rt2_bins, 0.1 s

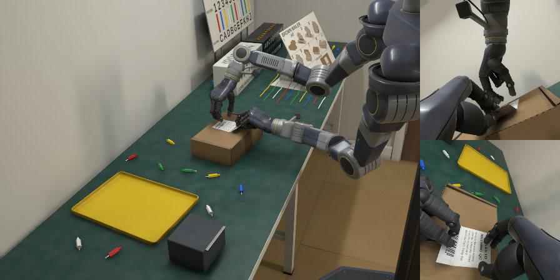R 587 -294 106, 0 -1 -100, 61 79 -1, 31, tips 15 24 125, 24 70 126, 6 70 125, -10 40 66, -21 39 60. L 517 -254 95, 80 -23 -55, -55 7 -83, 0, tips 15 -40 123, 25 -50 126, 7 -52 125, -10 -43 56, -22 -42 51. Base. Camera 252 1163 858, 23 -84 -50, -97 -23 -5

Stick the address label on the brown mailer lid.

0 129 131 123 128 128 128 173 128 128 128 128 128 128 128 128 128 128 128 128 128 128 128 128 128 128 128 128 128 255 128 128 128 128 128 128 128 128 128 128 128 128 128 128 128 128 128 128
